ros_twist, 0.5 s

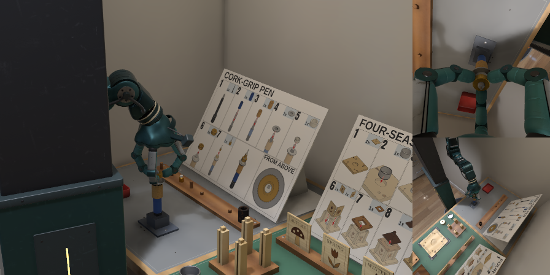R 48 -260 926, 1 0 -100, 0 100 0, 23, tips 0 -20 136, 17 10 135, -17 10 136. Base. Camera -1234 183 1584, 85 -37 -38, -40 -91 0

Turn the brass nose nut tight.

twist: {linear: {x: 0.001, y: 0.002, z: 0.000}, angular: {x: 0.00, y: 0.00, z: 0.54}}
gripper: {position: 0.025}
thumb: {thumb_x: 0.000, thumb_y: -0.002, thumb_z: -0.001}
index: {index_x: 0.000, index_y: 0.000, index_z: 0.000}
middle: {middle_x: 0.000, middle_y: 0.000, middle_z: 0.000}
cmd_vel: {linear: {x: 0.000, y: 0.000}, angular: {z: 0.000}}
